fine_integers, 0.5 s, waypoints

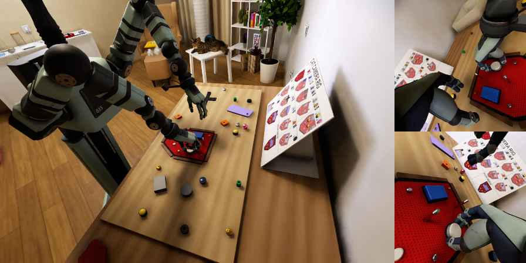R 484 -4 32, 0 0 -100, 93 36 0, 28, tips 12 19 105, 20 59 106, 5 60 106, -8 34 54. L 483 120 125, 0 0 -100, -87 50 0, 56, tips 13 -5 105, 20 -73 105, 5 -74 106, -8 -34 55. Base. Camera 743 -467 590, -32 68 -66, 94 32 -11
48399,-369,3239,17797,25835,13,2837,1238,1860,10487,1997,5913,10577,530,6003,10577,-824,3387,5388,48261,12037,12451,15705,-27199,-32,5617,1295,-468,10452,1991,-7336,10542,521,-7354,10563,-835,-3425,5505,0,0,0

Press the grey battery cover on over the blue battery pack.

48413,-375,3153,17776,25794,13,4036,1228,1245,10487,2005,6588,10584,533,6580,10587,-824,3387,5488,48296,12007,12437,15706,-27203,-49,5607,1294,-496,10453,1989,-7353,10542,519,-7372,10565,-833,-3425,5514,1,-1,-1
